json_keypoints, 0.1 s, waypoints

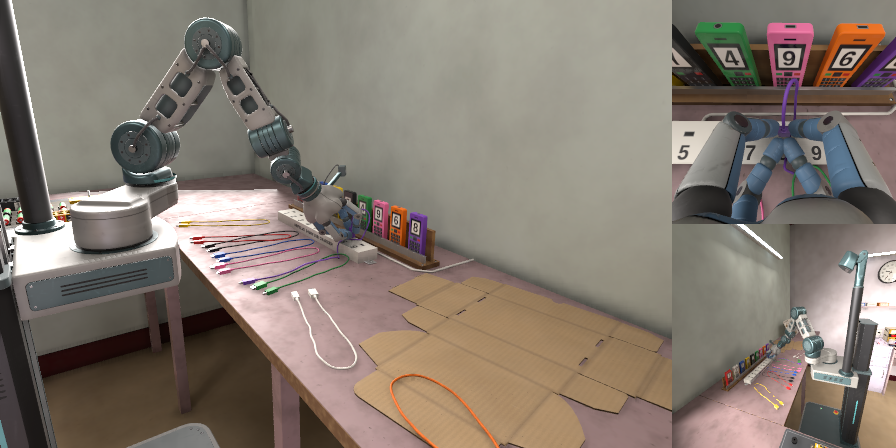R 599 -33 55, 67 -1 -74, -53 -71 -47, 10, tips 0 -20 156, 20 0 156, 0 9 152, -10 0 152. Base. Camera -41 -921 416, 54 79 -30, 83 -56 1
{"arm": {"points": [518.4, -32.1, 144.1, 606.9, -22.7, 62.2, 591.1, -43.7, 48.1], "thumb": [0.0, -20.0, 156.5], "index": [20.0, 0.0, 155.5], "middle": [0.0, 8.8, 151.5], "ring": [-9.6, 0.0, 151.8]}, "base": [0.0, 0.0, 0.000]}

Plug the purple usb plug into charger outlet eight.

{"arm": {"points": [518.7, -31.9, 137.2, 604.1, -26.5, 52.5, 593.3, -40.5, 43.1], "thumb": [0.0, 0.5, 145.0], "index": [-12.5, 2.0, 134.0], "middle": [0.0, -10.7, 137.0], "ring": [10.9, 0.0, 137.3]}}
